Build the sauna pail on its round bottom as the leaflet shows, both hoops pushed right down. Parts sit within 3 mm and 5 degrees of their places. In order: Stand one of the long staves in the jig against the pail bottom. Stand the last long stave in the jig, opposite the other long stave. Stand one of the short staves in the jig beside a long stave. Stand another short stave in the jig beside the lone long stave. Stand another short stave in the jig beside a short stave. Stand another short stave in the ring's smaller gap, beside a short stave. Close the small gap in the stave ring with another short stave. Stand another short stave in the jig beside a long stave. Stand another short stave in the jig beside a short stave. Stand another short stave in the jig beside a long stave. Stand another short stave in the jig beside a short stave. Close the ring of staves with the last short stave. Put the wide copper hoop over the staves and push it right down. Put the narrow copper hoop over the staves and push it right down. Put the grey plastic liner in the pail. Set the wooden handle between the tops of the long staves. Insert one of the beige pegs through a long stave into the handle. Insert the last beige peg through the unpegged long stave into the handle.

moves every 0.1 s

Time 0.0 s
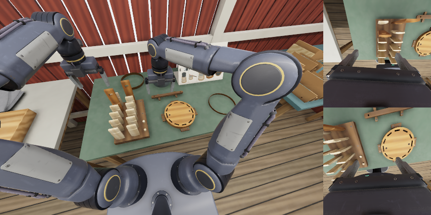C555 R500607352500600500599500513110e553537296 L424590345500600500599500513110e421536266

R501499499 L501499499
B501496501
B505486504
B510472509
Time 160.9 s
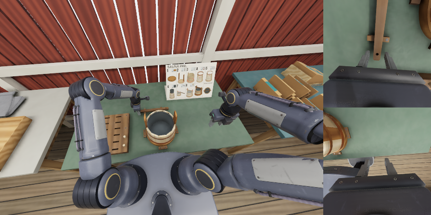C555 R575637317499600499599501513045e586539251 L455690372500600500513500401041e432576322

L500499499500500500460
hold
hold
hold
R498498499500501500460 L499497499
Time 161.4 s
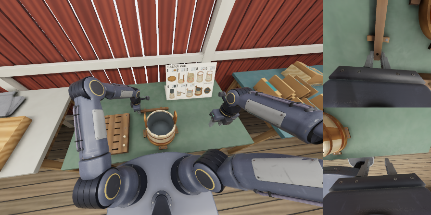C555 R575637317499600499599501513045e585539251 L455690373500600500513500401019e432576322

R488493500496507499460 L498487498
R475486501491515499460 L497474497
R461479501486522501500 L492462493500500500500
R450474501483528503464 L486453488
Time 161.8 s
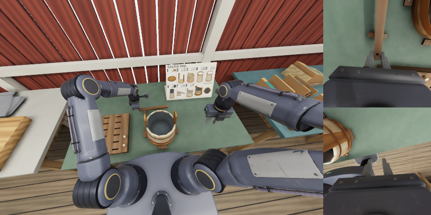C555 R567633318499600490600500497029e581536258 L454682372500600500513500401019e430569318

R442474502481532504500 L482449484
R439479503481533507500 L478451481
R434488505481534510500 L471456475
R431497506482534513500 L465464469
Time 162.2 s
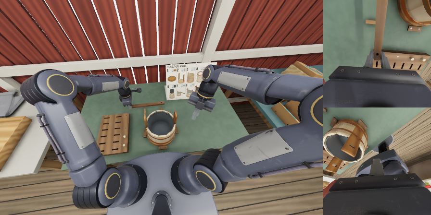C555 R539623320478591465584500446000e571533273 L444659363500600500513500401019e423554303

R429507508484535515500 L458472465
R432514509487534516500 L455480462
R432518510489533518500 L453485460
R433519512492533518500e480505526 L453488460
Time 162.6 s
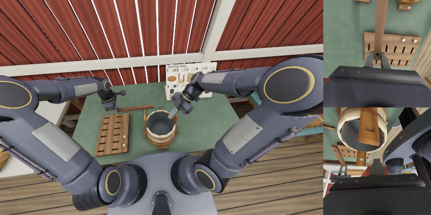C555 R508628324441574467548500412000e562534286 L425649347500600500513500401019e414545284

R439518512494530517500 L454489460
R448516511496526516500 L458489460
R463515506499518510500 L473491459
R477512501 L491494460
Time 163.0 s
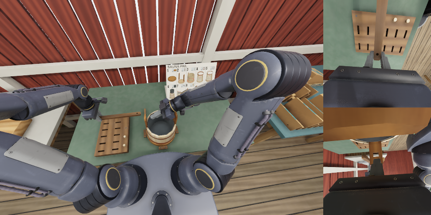C555 R487635328420558487516499401000e555537297 L409646332500600500513500401019e412540267

R485506499 L503497466
R489502499 L508498474
R495500499 L507499486
hold
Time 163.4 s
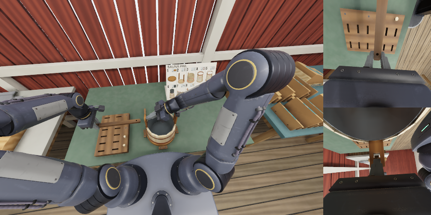C555 R480638328419557490513500401000e552538299 L409645319500600500513500401019e415537258

hold
hold
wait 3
R501500499 L501499499
R502500499
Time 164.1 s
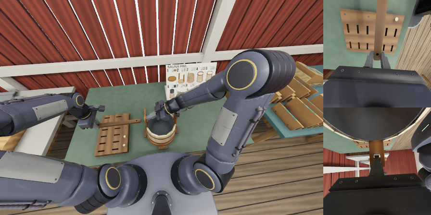C555 R480638328419557490512500401000e552538299 L410645319500600500513500401019e415537258

L502499499
hold
hold
hold
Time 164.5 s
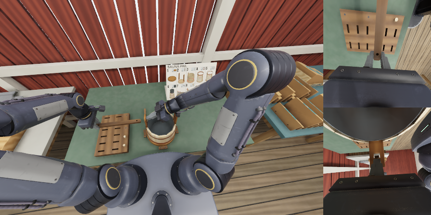C555 R481638328419557490512500401000e552538299 L410645319500600500513500401019e415537258

L506500500
L512500501500501500500
L514499501
L513499501
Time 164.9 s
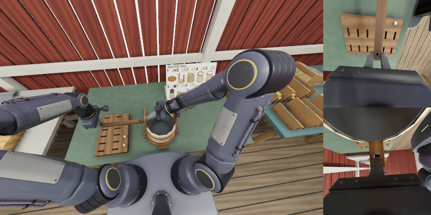C555 R481638328419557490512500401000e552538299 L415645320500600500512500401019e415537259

L511499500
L511499500
L513499501
L516500501
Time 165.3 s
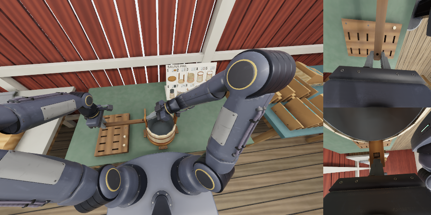C555 R481638328419557490512500401000e552538299 L420645320500600500512500401019e415537259

L526500502
L536499504
L541499505
L544500505
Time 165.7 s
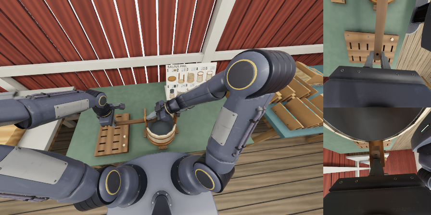C555 R480638328419557490512500401000e552538299 L435645322500600500512500401019e416537263

L543499504
L543499504
L543499505
L538499504
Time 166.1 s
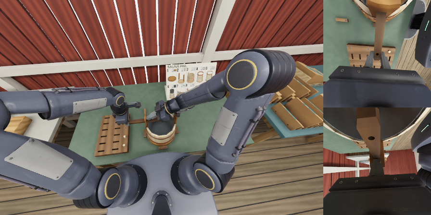C555 R480638328419557490512500401000e552538299 L454645325499600499512500401019e420538272

L528499502
L518499501
R500499499 L513500501
L510500501
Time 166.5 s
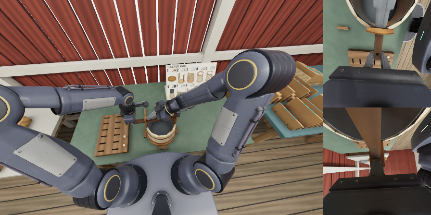C555 R480638328419557490512500401000e552538299 L461645326500600500512500401019e423538277

L510499501
L510499500
L514499501
L517499501
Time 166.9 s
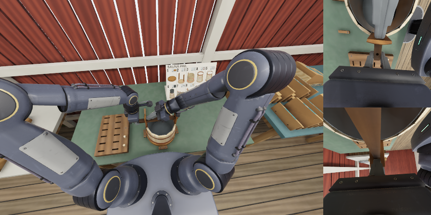C555 R480638328419557490512500401000e552538299 L467645326500600500512500401019e425539279

L518499502
L516500501
L510499500
hold
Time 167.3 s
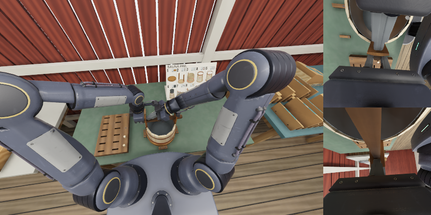C555 R480638328419557490512500401000e552538299 L472645327500600500512500401019e427539283

hold
L498500499
hold
hold
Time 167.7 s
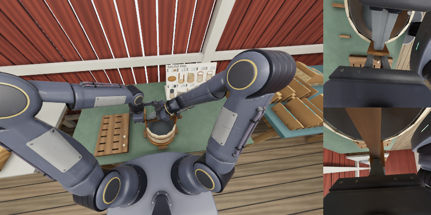C555 R480638328419557490512500401000e552538299 L472645327500600500512500401019e427539283

hold
L500499499501500500517
hold
L500499499500500500500
hold
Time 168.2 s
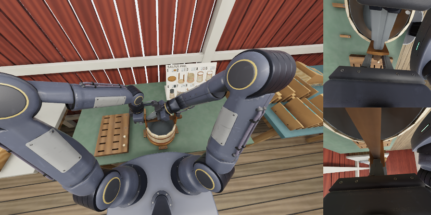C555 R480638328419557490512500401000e552538299 L472645327500600500512500401029e427539282

hold
hold
R506495500 L500493499
R516488501 L499482499
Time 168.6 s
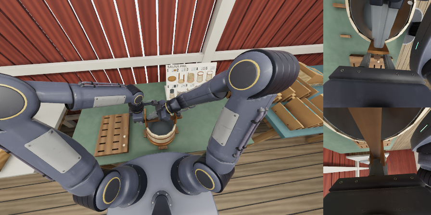C555 R482636328419557490512500401000e553538298 L471643327500600500512500401036e427539282

R527482501 L489481495
R535480501 L473492491
R542482500500500500540 L462512488
R550487496500500500540 L459530488
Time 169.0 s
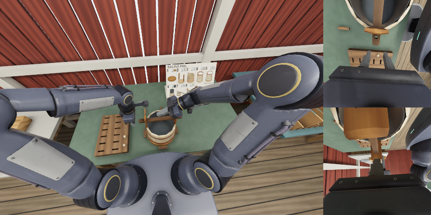C555 R496629329419557490512501401000e562535289 L461642324500600500512500401036e422537274

R557492492499500500540 L461542489
R563496490499499500540 L464548489
R565499489500499500540 L468549490500499500500
R564499488 L470547491
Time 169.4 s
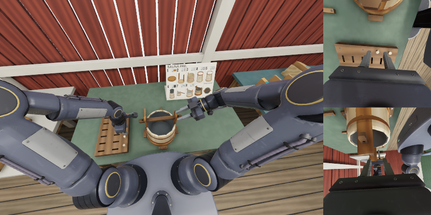C555 R526627325418557490512500401040e571535280 L444665319500600499513499401036e418541280

R565499487 L474541491
R565499487 L481529493
R565499488 L488517496
R562499488 L495506498
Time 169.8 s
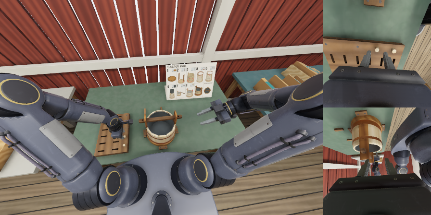C555 R551627320418557490512500401045e575535278 L437676317500600500513499401036e416547289

R553500490e501505519
R540500492e501505519
R524500495
R511500497 L500500499
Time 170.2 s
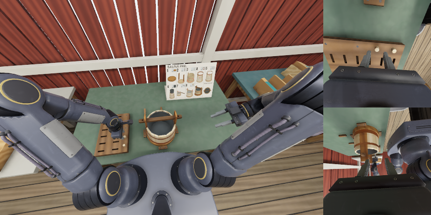C555 R569627317418557490512500401045e576538285 L436676317500600500513500401036e416547289

hold
hold
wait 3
R499499499 L499500500
hold
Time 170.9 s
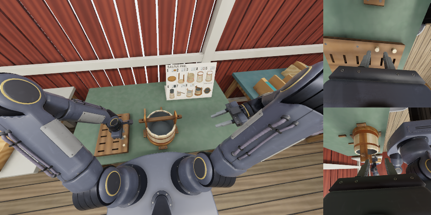C555 R569626317418557490513500401045e576538285 L436676317500600500513500401036e416547290

R499500499
hold
hold
L500508499
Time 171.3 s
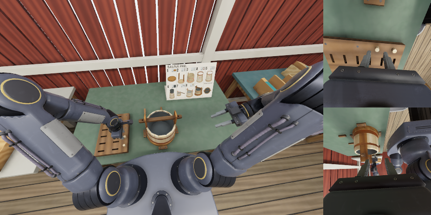C555 R569627317418557490513500401045e576538285 L436676317500600500513500401036e416547290

L500517499
L499519499
L499516499501500500464
L499510499
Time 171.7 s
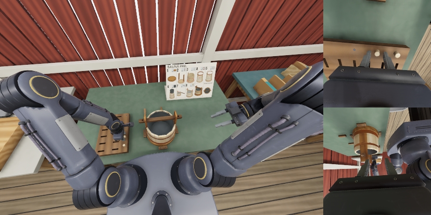C555 R569627317419557490513500401045e576538285 L436684317500600500513500401034e419551297

hold
L500499499500500500500
L500499499
hold
L500498499
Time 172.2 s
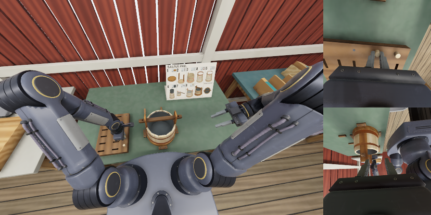C555 R569627317418557490513500401045e576538285 L436685317500600500513500401014e419552298

L500487499
L501475500
L503463500
L507456501
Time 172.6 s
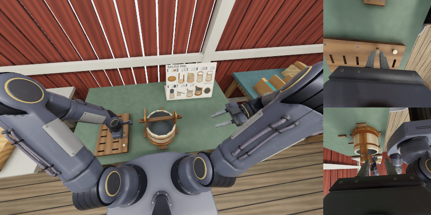C555 R569627317418557490513500401045e576538285 L437675318500600500513500401014e416546288

L513450502
L517447504
L519446505
L522447505
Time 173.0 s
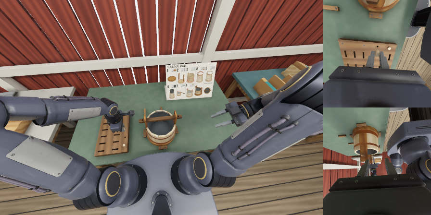C555 R569627317418557490513500401045e576538285 L444652319500600500513500401014e417538270

L528451507
L536457510
L545468512
L549482513
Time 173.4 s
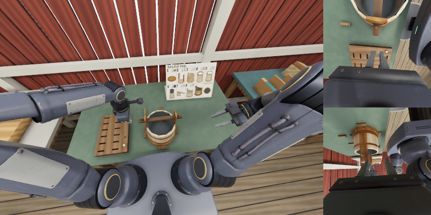C555 R569627317419557490513500401045e576538286 L456635323500600500513500401014e421536267

L542492511
L530497507
L515500502
L505500500
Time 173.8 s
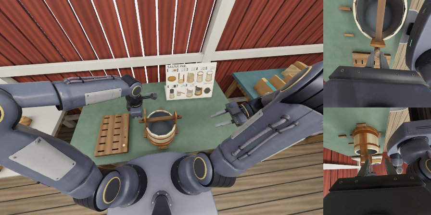C555 R569627317418557490513500401045e576538285 L472632327500600500513500401014e425537276

R499499499
hold
hold
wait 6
L499503499
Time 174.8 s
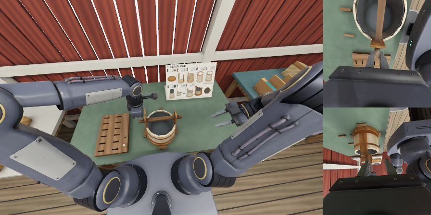C555 R569627317418557490513500401045e576538285 L472632327500600500513500401014e425537276

L498506499500500499500
L498507499
L499506499
L500508499
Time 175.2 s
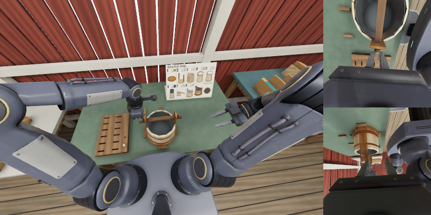C555 R569627317418557490513500401045e576538285 L472635327501600500513500401014e425538277

L500510499
L499512498
L499512498
L500507499
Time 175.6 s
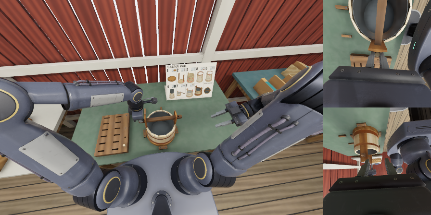C555 R569627317418557490513500401045e576538285 L472640327501600500513500401014e425539280

L500502499
hold
hold
L499500499500500500514
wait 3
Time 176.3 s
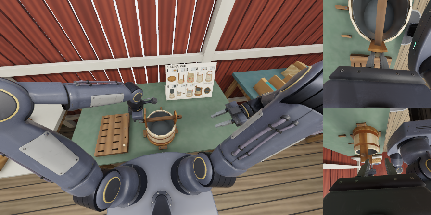C555 R569627317418557490513500401045e576538285 L472640327501600500513500401019e425539280

hold
hold
L500497499
L498486498
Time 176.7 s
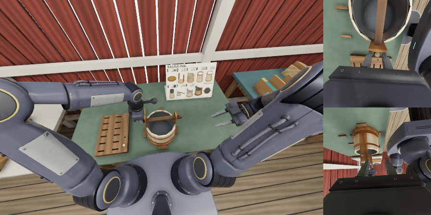C555 R569627317418557490513500401045e576538285 L472639327501600500513500401028e426539280

L494477495500497500508
L483489486500482500500
L472510478500465500500
L467529474500457500500
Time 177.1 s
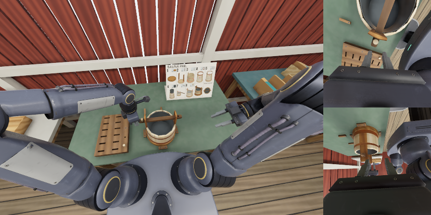C555 R569627317418557490513500401045e576538285 L463639321501600500547500412036e423536271

L464541472500455500500
L465547472500453500500
L467551473500451501500
L468553473499451501500
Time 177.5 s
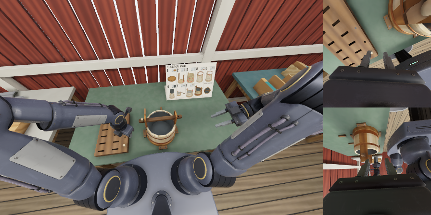C555 R569627317418557490513500401045e576538286 L449660309500600500593500464036e422537271

L470551475499453500500
L477538481500464500500
L483527485500474500500
L491513492501487501500
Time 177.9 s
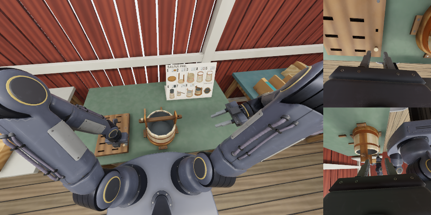C555 R569627317419557490513500401045e576538285 L440676301501600499599500512036e427541286

hold
hold
L500499500500500500500
hold
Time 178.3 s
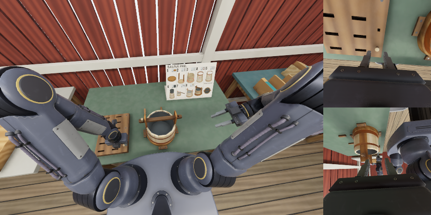C555 R569627317418557490513500401045e576538285 L439676302500600500599500513036e429541287

L499500499
hold
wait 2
L500508499
L500517499
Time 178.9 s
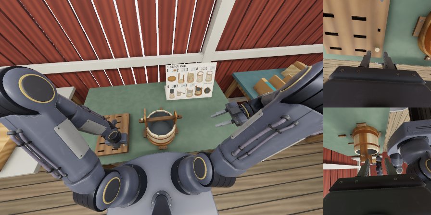C555 R569627317418557490513500401045e576538285 L439676302500600500599500513036e430542290

L500520500
L499517499500500500464
L499509498
L499502499
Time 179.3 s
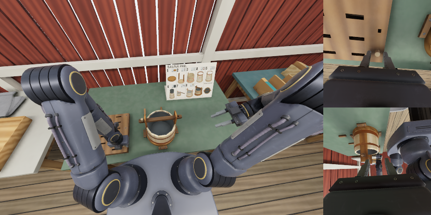C555 R569627317419557490513500401045e576538285 L439684301500600500599500513036e438548300

hold
hold
hold
hold
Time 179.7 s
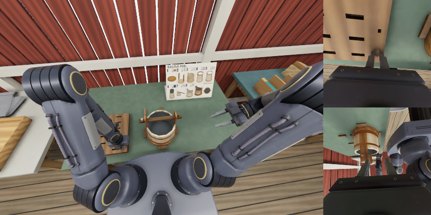C555 R569627317418557490513500401045e576538285 L439684301500600500599500513014e438548300

hold
L500498499
L501487499
L501473500
L504461501500496500500
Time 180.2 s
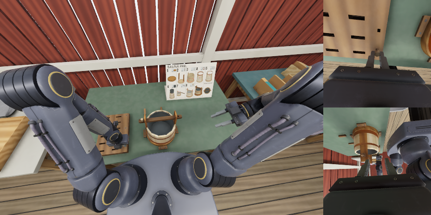C555 R569627317418557490513500401045e576538285 L439679302499600500599501513014e431543291

L509453503500492499500
L516448505500487500500
L522444507500484500500
L525442508500483499500
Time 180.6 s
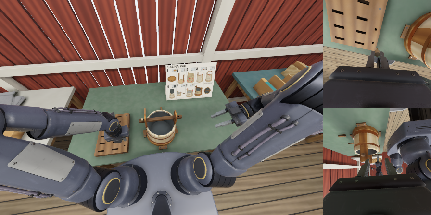C555 R569627317418557490513500401045e576538286 L446657304499600500595501530014e423534264

L524442508499482499500
L524444508499482499500
L525443509500482500500
L526443509500481500500
